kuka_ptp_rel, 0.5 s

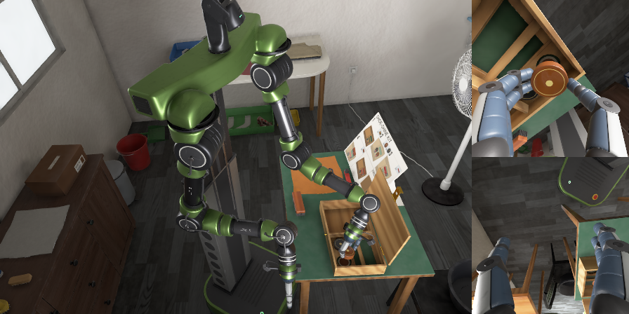R joints -15 -21 117 -39 -85 -105, 354 -220 948, 0 0 -100, -50 87 0, 126, tips 0 -75 146, 12 74 147, -12 74 147. L joints -8 11 70 49 -91 78, 491 56 885, -5 -17 -98, -27 -95 18, 49, tips 0 33 145, 12 -34 146, -12 -33 147. Torso joints 800. Base. Camera 617 -753 2151, -45 58 -67, 84 53 -11

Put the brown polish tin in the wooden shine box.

R: PTP_REL {A1 0.11, A2 0.17, A3 -0.17, A4 0.05, A5 0.03, A6 -0.12}
L: PTP_REL {A1 -0.26, A2 1.03, A3 -4.81, A4 0.08, A5 2.61, A6 -2.66}
L: GRIP(33.9)
